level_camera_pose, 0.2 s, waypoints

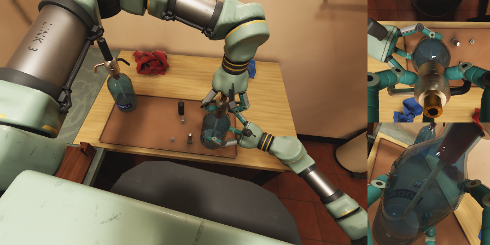R 130 547 347, -81 20 55, 56 -1 83, 106, tips 0 -71 146, 50 28 147, -46 31 147. L 119 429 338, 0 100 0, -92 0 -39, 40, tips 0 35 135, 22 -15 133, -20 -12 133. Base. Head 14 57. Camera 1471, 0 84 54, 100 0 0
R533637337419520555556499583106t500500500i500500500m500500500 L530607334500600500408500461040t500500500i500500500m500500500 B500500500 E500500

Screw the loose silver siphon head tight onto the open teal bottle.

R532638337419520555556500583091t501541499i475472494m505473498 L530605334500600500408500460046t500504505i504498500m497498500
